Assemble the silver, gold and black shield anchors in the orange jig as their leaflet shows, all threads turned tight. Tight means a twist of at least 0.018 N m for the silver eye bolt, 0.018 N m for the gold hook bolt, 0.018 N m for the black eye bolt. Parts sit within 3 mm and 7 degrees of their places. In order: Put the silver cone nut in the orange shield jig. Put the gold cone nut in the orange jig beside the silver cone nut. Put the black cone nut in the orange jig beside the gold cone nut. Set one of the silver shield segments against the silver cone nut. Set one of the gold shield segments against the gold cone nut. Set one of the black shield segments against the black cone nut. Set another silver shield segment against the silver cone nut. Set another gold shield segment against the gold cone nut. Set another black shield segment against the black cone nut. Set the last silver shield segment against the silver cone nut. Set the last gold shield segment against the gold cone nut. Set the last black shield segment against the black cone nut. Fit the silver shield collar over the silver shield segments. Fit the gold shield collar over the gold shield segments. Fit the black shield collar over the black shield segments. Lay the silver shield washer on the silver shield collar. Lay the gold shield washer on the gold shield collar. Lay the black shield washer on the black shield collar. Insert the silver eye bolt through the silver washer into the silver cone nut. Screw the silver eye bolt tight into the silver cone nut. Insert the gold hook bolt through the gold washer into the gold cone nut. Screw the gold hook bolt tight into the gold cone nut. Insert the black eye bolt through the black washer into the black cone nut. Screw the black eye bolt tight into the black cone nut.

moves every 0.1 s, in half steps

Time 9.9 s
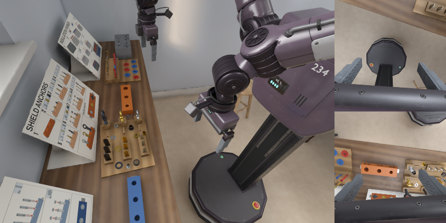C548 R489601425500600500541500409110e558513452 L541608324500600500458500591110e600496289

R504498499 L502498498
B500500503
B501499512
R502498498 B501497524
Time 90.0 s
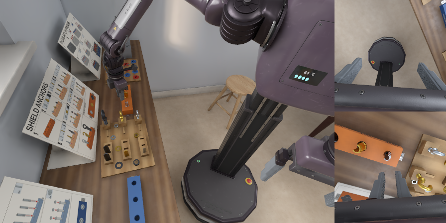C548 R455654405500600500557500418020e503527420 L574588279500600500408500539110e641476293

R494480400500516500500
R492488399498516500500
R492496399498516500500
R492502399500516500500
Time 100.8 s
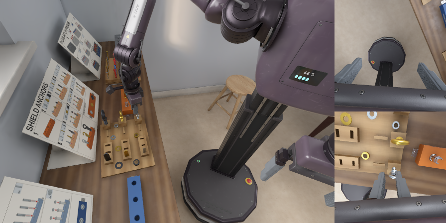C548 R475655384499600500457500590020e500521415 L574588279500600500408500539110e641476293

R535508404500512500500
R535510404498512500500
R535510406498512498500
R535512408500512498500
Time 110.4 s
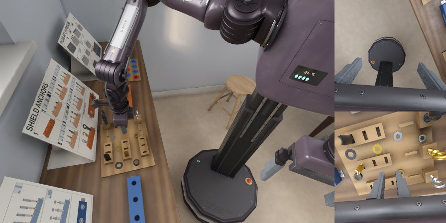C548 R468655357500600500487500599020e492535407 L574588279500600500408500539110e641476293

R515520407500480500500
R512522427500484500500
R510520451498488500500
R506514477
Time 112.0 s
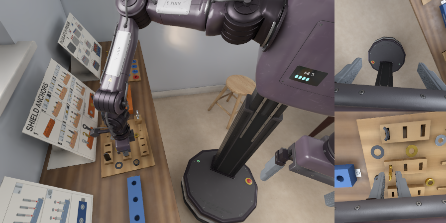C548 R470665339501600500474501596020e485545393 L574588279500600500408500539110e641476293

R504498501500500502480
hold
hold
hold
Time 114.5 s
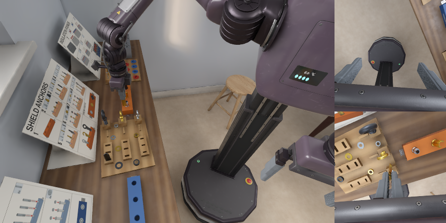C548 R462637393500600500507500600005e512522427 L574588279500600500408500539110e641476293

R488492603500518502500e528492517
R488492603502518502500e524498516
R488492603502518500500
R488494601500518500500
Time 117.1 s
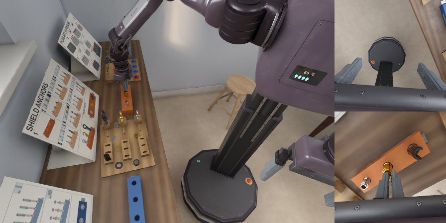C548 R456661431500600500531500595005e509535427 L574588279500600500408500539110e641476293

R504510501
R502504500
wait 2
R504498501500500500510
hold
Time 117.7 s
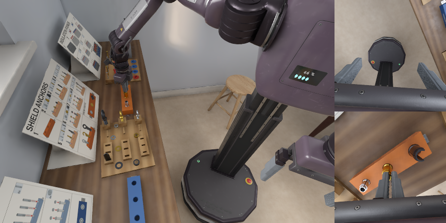C548 R456663431500600500531500595005e508536427 L574588279500600500408500539110e641476293

hold
R502498500
hold
hold
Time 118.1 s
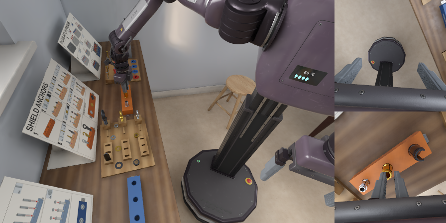C548 R456663431500600500531500595015e508536427 L574588279500600500408500539110e641476293

hold
R502494500
R503490496500498500505
R503482484500496500500
R501476466500494500500
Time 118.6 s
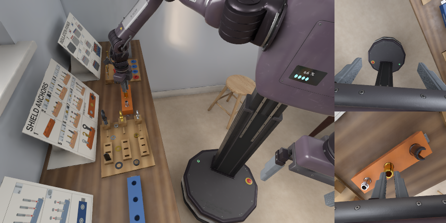C548 R456661429500600500529500596015e508535427 L574588279500600500408500539110e641476293

R499474441500490500500
R499474419500486500500e493490493
R497474406500484500500e489496490
R498474400500484500500e486498488
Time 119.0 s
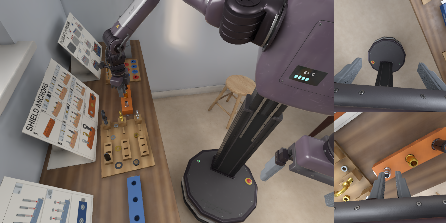C548 R455655413500600500520500598020e508532426 L574588279500600500408500539110e641476293

R498476400498484500500
R498480400498482500500
R498488400500482500500
R496494398500484500500
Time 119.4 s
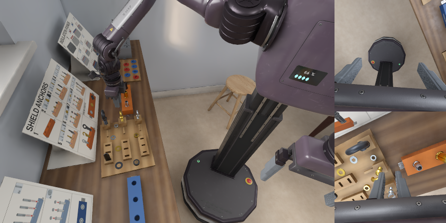C548 R454651391500600500507500600020e503532421 L574588279500600500408500539110e641476293

R496498398500484500500e462524461
R496502398500482500500e461528455
R496504398500482500500
R498508400500482500500
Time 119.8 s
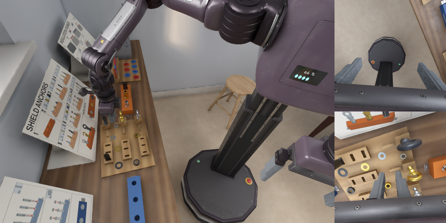C548 R453652368500600500494500600020e494537412 L574588279500600500408500539110e641476293

R498508400500482500500
R498510400500484500500
R498512400500484502500
R498514409500484502500
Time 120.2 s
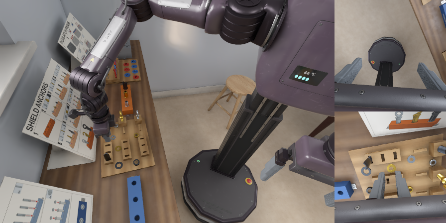C548 R452655346500600500481500598020e486543397 L574588279500600500408500539110e641476293

R499516429498488500500
R499516453498492500500
R501512478
R503506494
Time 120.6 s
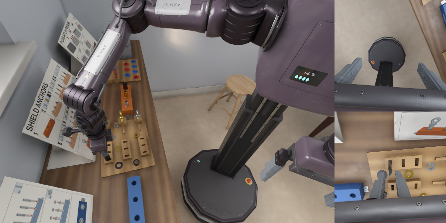C548 R451658335500600500474500597020e483546387 L574588279500600500408500539110e641475293

hold
R502498502
R502498500
hold
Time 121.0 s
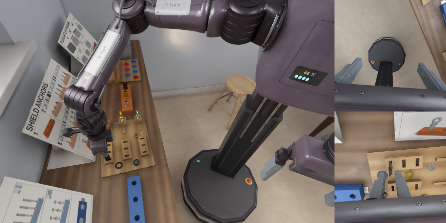C548 R451659334500600500474500597020e483546387 L574588279500600500408500539110e641475293

hold
R502502500
R502508500
R502514502
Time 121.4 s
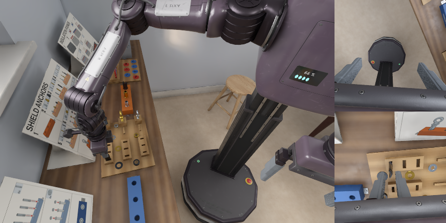C548 R451660334500600500474500597020e483547386 L574588279500600500408500539110e641475293

R502516500
R502512500
hold
R502500500
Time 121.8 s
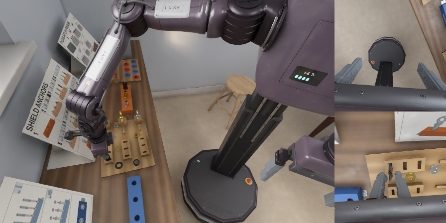C548 R451663334500600500474500597020e483548385 L574588279500600500408500539110e641475293

R502498500500498500480
hold
hold
hold
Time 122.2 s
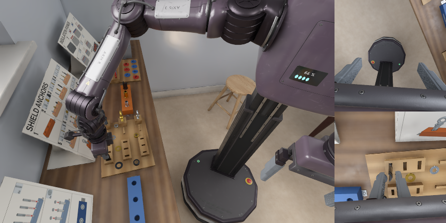C548 R451663334500600500473500596020e483548385 L574588279500600500408500539110e641475293

hold
hold
hold
R504494501
R504488501
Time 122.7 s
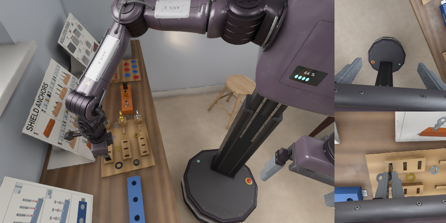C548 R451663334500600500473500596006e483548385 L574588279500600500408500539110e641475293

R502474500
R502462502
R503446505
R505434509500502500500
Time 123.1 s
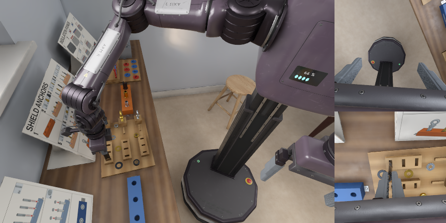C548 R451655334500600500473500596006e484545389 L574588279500600500408500539110e641475293

R504434527500504500500
R503442547500508500500
R504456574500510500500
R503466594500512500500e530486568
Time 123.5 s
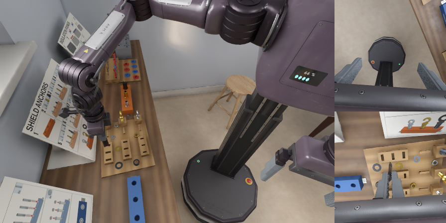C548 R451644341500600499478501597006e488541400 L574588279500600500408500539110e641475293

R504472604500514500500e539488571
R506476602500516500500e542488565
R506476604502514498500e542486557
R504476604500514498500
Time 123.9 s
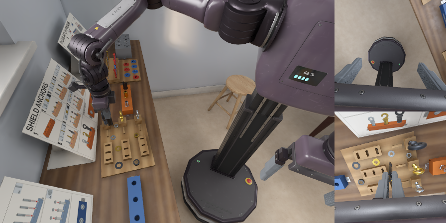C548 R452638367500600500489500599006e498538416 L574588279500600500408500539110e641476293

R504478604500514500500
R503482606500516500500
R505488606500516500500e543488537
R505492606502514500500e543492535
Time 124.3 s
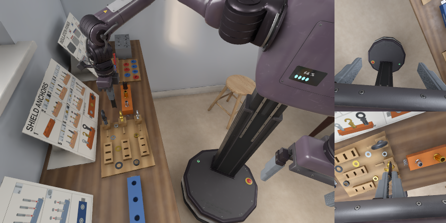C548 R452634390500600500501500600006e508534427 L574588279500600500408500539110e641476293

R503492606502514500500e534492526
R503492606500516500500e535490524
R503494606500516500500e529492519
R503494606500514502500
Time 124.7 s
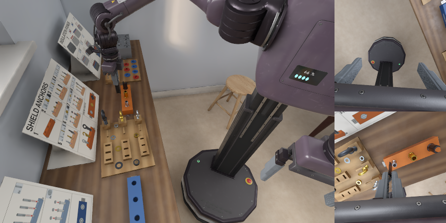C548 R452633413500600500513500599006e516532432 L574588279500600500408500539110e641476293

R505492606502514502500
R505492606502514500500
R504494604500514500500
R504496602500514500500e496510499
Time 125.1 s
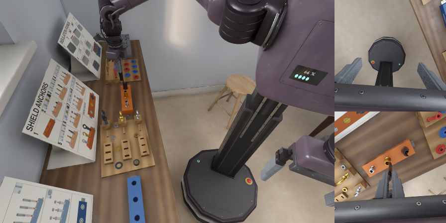C548 R452632433500600500522500598006e520530434 L574588279500600500408500539110e641476293

R505508586502512500500
R504522565500510500500
R502540537
R502556514502502502500
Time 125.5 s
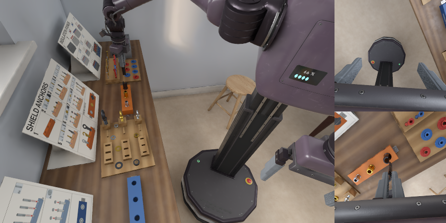C548 R453637451501600499530500595006e517534433 L574588279500600500408500539110e641476293

R501564504
R504564501
R504556501500500500500
R502544500
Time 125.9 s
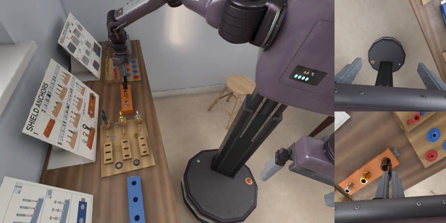C548 R452652451500600500530500595006e514542431 L574588279500600500408500539110e641476293

R502526500
R504510499
R504502501
hold
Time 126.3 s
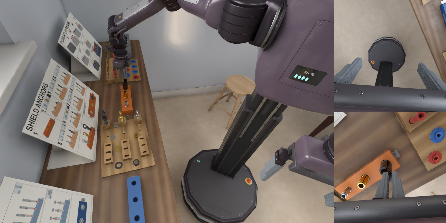C548 R452656451500600500530500595006e513544431 L574588279500600500408500539110e641476293

hold
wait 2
R502498498
R503500494
R501502494
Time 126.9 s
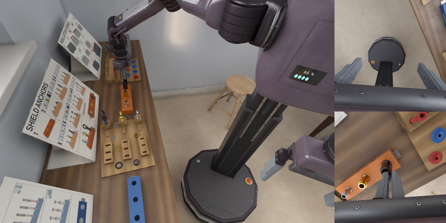C548 R452656450500600500530500595006e513544430 L574588279500600500408500539110e641476293

R501508496
R502512498
R502514500
R502514500
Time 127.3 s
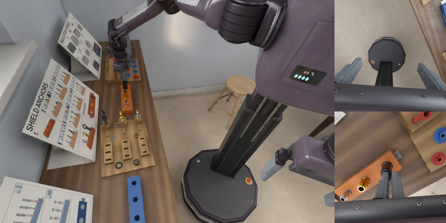C548 R452659450500600500530500595006e512546430 L574588279500600500408500539110e641476293

R504510501
R504504501
hold
R504498501
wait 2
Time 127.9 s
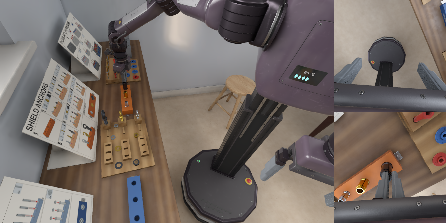C548 R452661450500600500530500595006e511547429 L574588279500600500408500539110e641476293

R504498501500500500510
hold
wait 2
R502498500
hold
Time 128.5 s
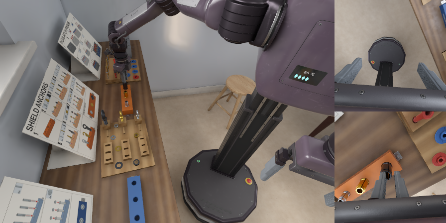C548 R452661450500600500530500595016e511548429 L574588279500600500408500539110e641476293

R502496498
R502492498
R503488494500508500540
R501482484500520500540
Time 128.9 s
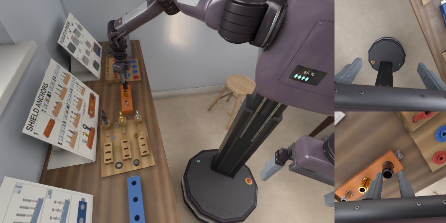C548 R452659449500600500535500594037e512547429 L574588279500600500408500539110e641476293

R497480465500536500540e509506506
R494484446498554500540
R492488436498566500535
R489488429500572500500
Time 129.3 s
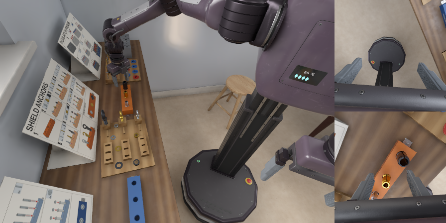C548 R450656439500600500565500576064e514549431 L574588279500600500408500539110e641476293

R489488427500574500500
R489490429500576500500
R491490430500576500500e492536489
R489488429500574500500
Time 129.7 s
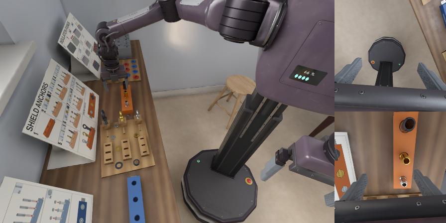C548 R447654421500600500598500521091e514554430 L574588279500600500408500539110e641476293

R489488429500574500500
R489490429500574500500e477510480
R489490429500574500500e471494479
R491490428498576500500e469484479
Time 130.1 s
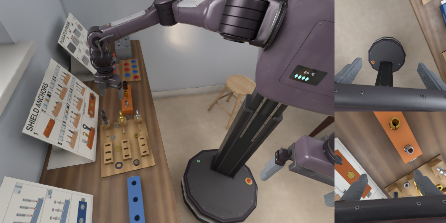C548 R444652405500600500594500466091e510557427 L574588279500600500408500539110e641476293

R491496430498574500500e468488475
R490506434500572500500
R490526438500566500500
R493550444500560500500
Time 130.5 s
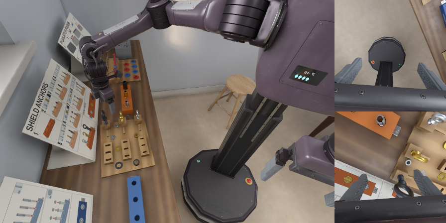C548 R442655392500600500569500427091e504557420 L574588279500600500408500539110e641476293

R494554459500546500500e476530462
R496542475498526502500e488532474
R498532489498516502500e501538482
R503528494500512502500e513558484
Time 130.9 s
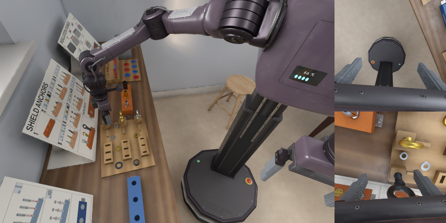C548 R440666386500600500547500412091e501564415 L574588279500600500408500539110e641476293

R505518493500506500500e513554484
R505508495e506530487
hold
hold
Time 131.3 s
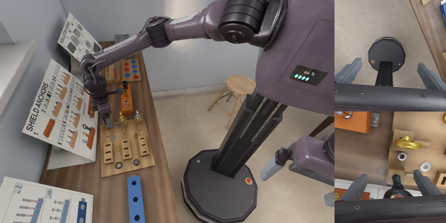C548 R440668384500600500546500411091e503572413 L574588279500600500408500539110e641475293

R504498503
hold
hold
R507498497
R513498492
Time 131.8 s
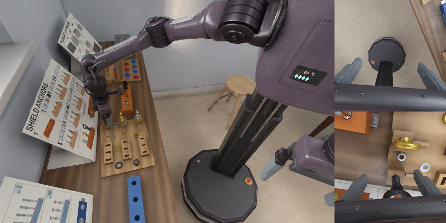C548 R441668384500600500546500411091e503572413 L574588279500600500408500539110e641476293

R523498485
R530498478
R534496475
R535496473
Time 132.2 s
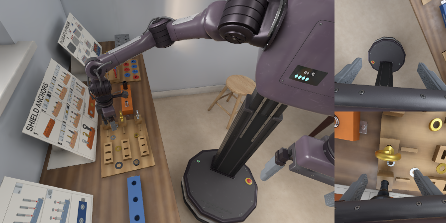C548 R447668379500600500546500411091e506573415 L574588279500600500408500539110e641476293

R532498475
R530502476
R523510481
R516520488500502500500
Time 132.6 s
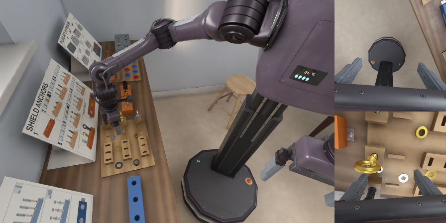C548 R452669375500600500546500411091e508574416 L574588279500600500408500539110e641476293

R509526497e508528487
R504530501e517542482
R504528501e515540482
R504524501e511532483
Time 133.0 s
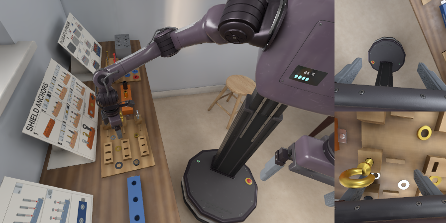C548 R453677374500600500545500411091e511581413 L574588279500600500408500539110e641476293

R502514500e506520489
R502506500e501508492
hold
hold
hold
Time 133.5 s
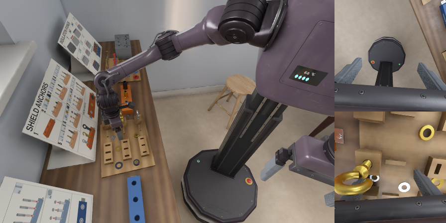C548 R452678374500600500545500411091e512584412 L574588279500600500408500539110e641476293

R504498501498500500460
R504498501498500500460
R502498502500500500460
hold
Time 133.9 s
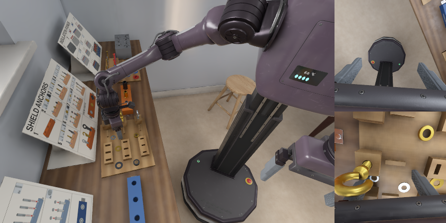C548 R453678374500600500545499411083e512584412 L574588279500600500408500539110e641476293

R502498500500500500460
R504498501500500500460
R504498501500500500460
R502498502500500500460
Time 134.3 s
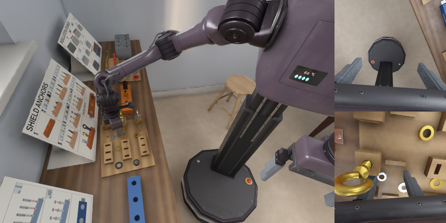C548 R453678374500600500545500411046e512584412 L574588279500600500408500539110e641476293

R502498502500500500460
R502496500500500502469
hold
hold
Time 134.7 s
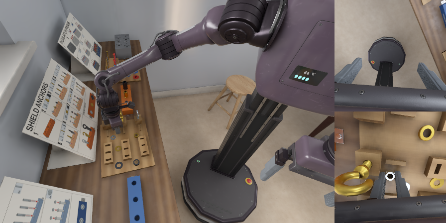C548 R453678374500600500545500411018e512584412 L574588279500600500408500539110e641476293

R502496500
R502492500
R502482500
R504466503
